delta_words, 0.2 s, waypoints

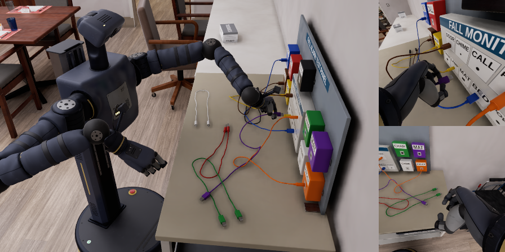R -136 716 829, 26 86 43, 85 0 -52, 14, tips 17 26 106, 17 67 108, 7 43 75, -10 40 66, -21 39 60. L 351 849 1278, 49 87 -8, -25 5 -97, 3, tips 19 -36 106, 18 -63 108, 7 -45 63, -10 -43 56, -22 -42 51. Base. Camera 941, -2 57 82, 100 4 0

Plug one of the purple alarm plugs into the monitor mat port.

R away 1 tipaway 0 close 1t500500500i499500500m500500500r500500500l500500500 L right 18 down 31 near 3 ccw 3 close 3t504471475i508534470m500500500r500500500l501501501 B500500500
